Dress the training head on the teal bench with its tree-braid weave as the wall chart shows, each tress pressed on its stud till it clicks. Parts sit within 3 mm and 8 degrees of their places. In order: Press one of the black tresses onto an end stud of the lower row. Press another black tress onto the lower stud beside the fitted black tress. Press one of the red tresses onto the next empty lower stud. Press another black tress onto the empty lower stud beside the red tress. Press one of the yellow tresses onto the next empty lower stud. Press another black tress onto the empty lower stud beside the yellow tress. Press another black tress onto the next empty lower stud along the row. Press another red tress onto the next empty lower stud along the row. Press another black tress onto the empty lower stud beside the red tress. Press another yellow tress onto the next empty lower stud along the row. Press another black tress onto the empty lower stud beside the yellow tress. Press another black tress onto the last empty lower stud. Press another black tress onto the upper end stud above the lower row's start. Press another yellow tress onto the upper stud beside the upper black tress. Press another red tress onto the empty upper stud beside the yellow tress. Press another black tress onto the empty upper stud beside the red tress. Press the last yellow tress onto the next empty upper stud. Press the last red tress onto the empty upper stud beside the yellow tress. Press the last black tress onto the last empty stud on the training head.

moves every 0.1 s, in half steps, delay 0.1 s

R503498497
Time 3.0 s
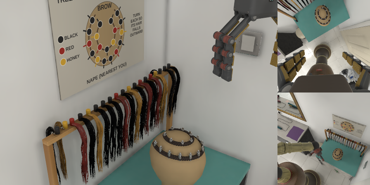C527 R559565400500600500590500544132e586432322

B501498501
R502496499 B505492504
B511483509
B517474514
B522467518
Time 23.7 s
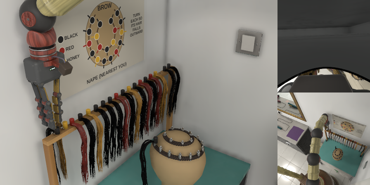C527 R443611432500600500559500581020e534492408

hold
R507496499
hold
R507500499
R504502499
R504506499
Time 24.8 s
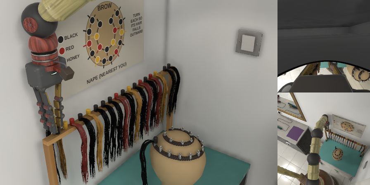C527 R444615432500600500559500581020e534494408

hold
R504496499500500500480
hold
hold
hold
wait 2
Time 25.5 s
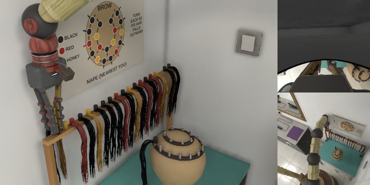C527 R444615432500600500559500581013e533494408

hold
hold
hold
hold
hold
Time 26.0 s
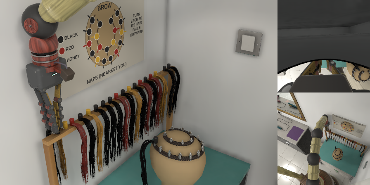C527 R444615432500600500559500581012e533494408

R503490500
R503480500
R503462500
R504442499
R504416499
R504398499
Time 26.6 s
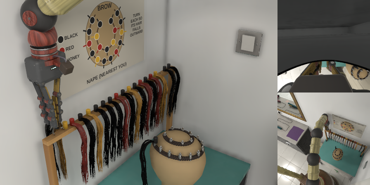C527 R444609432500600500559500581012e535490408

R504386499
R506384498
R516398488499492498500
R534420475499484498500
R560454456500470497500
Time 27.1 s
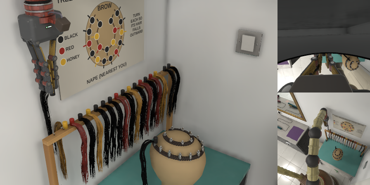C527 R445583431499600500558500582012e541476406

R579478444502460499500
R590504448500456500500
R593520463499456498500
R591546495497458497500
R586566523499460498500
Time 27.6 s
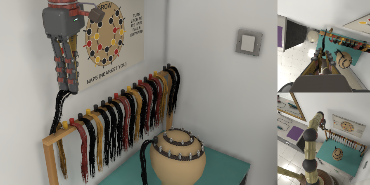C527 R463580420499600501528500596012e554460400

R587582541499462498500
R589584544500462500500
R592584544500460500500
R594584543502460499500
R592586541502460499500
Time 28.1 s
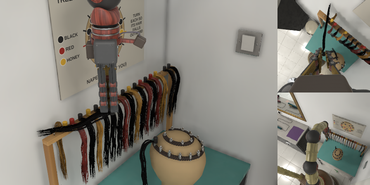C527 R484601429500600499494501600012e559460406

R591588543501460502500
R588586543501460502500
R585582542500462500500
R576574537502468499500
R563564532503476500500
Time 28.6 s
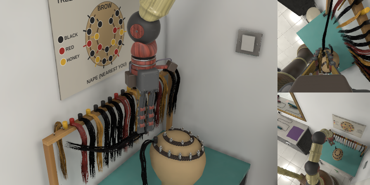C527 R506623440500600499460500592012e559467416

R547550523503486500500
R530536513500492500500
R517522507
R510512505
R505504503
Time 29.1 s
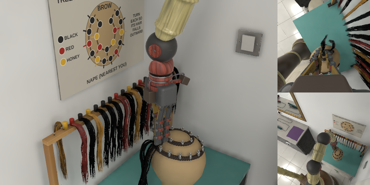C527 R516636446500600500449500586012e558474423

R503500500501500502500
R503498500
R503500500
R503504500
R503506500
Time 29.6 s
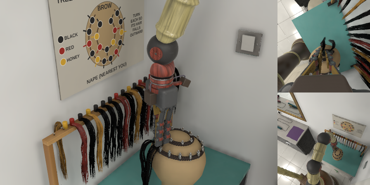C527 R517637446500600500449500586012e558475423

R503504500
hold
hold
hold
hold
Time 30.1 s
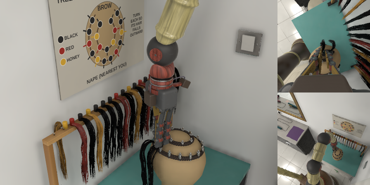C527 R516638446500600500449500586011e558476424

hold
hold
hold
hold
hold
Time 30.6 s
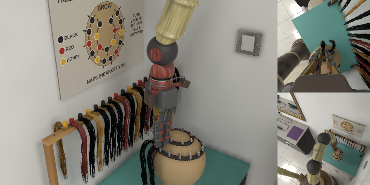C527 R516638446500600500449500586011e558476424

hold
hold
hold
hold
hold
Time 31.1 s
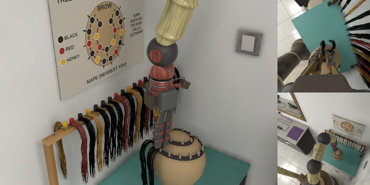C527 R516639446500600500449500586012e558476424

hold
hold
hold
hold
hold
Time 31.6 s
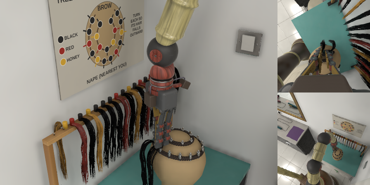C527 R516639446500600500449500586012e558476424

R503502500
R503508500
R506512500
R506514500
hold
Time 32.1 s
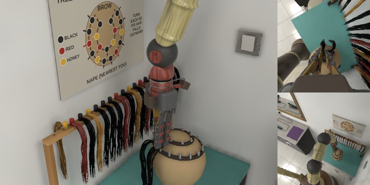C527 R516639446500600500449500586011e557477424

hold
R504506502
R506498500
R506494500
R506492500
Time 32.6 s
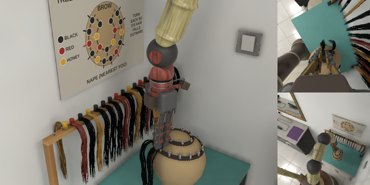C527 R516640446500600500449500586012e557477424

hold
R504490502
hold
hold
R504496499
hold
